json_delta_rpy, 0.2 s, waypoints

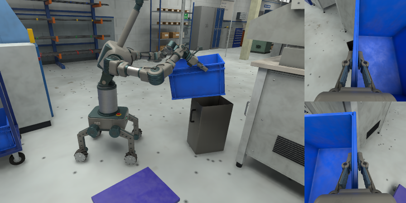R 771 -142 842, 84 -4 -55, -9 -99 -8, 12. L 717 155 842, 84 -4 -54, -10 -99 -8, 12. Base. Camera 467 -1433 1135, -5 92 -40, 100 6 2

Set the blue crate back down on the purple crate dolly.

{"right": {"position": {"x": -0.1, "y": 0.5, "z": 2.0}, "rotation": {"roll": 1.4, "pitch": 0.1, "yaw": 0.4}, "grip": 0.01}, "left": {"position": {"x": 0.6, "y": 0.7, "z": -0.1}, "rotation": {"roll": 1.1, "pitch": 0.2, "yaw": -0.1}, "grip": 0.00}, "base": {"forward": -12.4, "left": 3.6, "turn_left": -0.9}}
